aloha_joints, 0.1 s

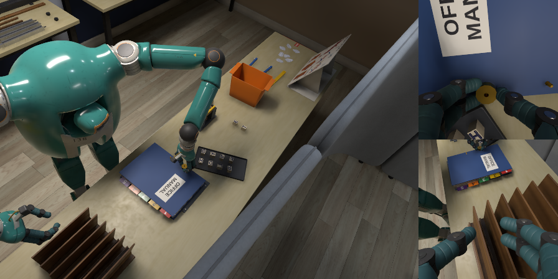R joints 35 61 6 110 108 -98 46, 399 -256 270, 1 68 -73, 100 -5 -4, 29, tips 0 -24 145, 12 23 146, -12 23 146. L joints 90 77 -105 119 -101 56 -112, 380 283 54, 1 0 -100, -100 -6 -1, 16, tips 0 17 145, 12 -16 146, -12 -16 147. Torso joints 466. Base. Camera 870 -216 1152, -38 49 -78, 65 75 15
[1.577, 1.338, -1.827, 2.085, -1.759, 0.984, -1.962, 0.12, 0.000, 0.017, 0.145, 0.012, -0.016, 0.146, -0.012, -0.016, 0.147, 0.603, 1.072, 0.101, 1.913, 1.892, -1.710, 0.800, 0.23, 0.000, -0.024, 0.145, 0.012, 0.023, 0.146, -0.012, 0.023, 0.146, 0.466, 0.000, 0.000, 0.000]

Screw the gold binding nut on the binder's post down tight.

[1.584, 1.342, -1.835, 2.083, -1.750, 0.976, -2.496, 0.01, 0.000, 0.002, 0.139, 0.012, -0.004, 0.142, -0.012, -0.002, 0.142, 0.602, 1.072, 0.100, 1.912, 1.892, -1.710, 0.799, 0.23, 0.000, -0.024, 0.145, 0.012, 0.023, 0.146, -0.012, 0.023, 0.146, 0.467, 0.000, 0.000, 0.000]
